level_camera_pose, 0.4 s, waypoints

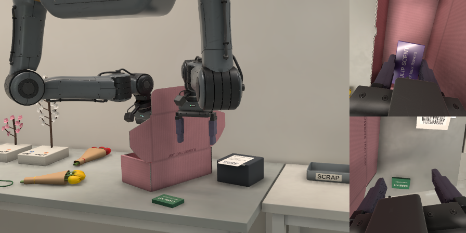R 56 316 1415, 0 100 0, 92 0 -39, 94. L -74 350 1542, 20 96 18, 67 0 -74, 49. Base. Camera 486, -1 17 99, 100 3 0
R514579604500600500592500461094 L482587635520596518567500426049 B500500500

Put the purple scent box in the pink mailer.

L481602635521596518567500426047
